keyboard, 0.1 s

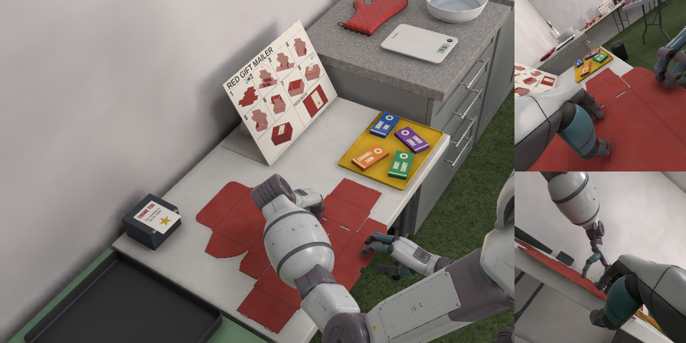R 210 1334 1023, -62 64 45, -53 -77 37, 45, tips 21 25 153, 30 91 155, 6 91 155. L 35 1315 1131, 0 100 0, -58 0 -82, 50, tips 21 -23 153, 30 -92 155, 6 -93 154. Base. Camera 1338, -6 69 72, 100 8 0

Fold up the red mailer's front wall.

R> a13 x1 L> x1
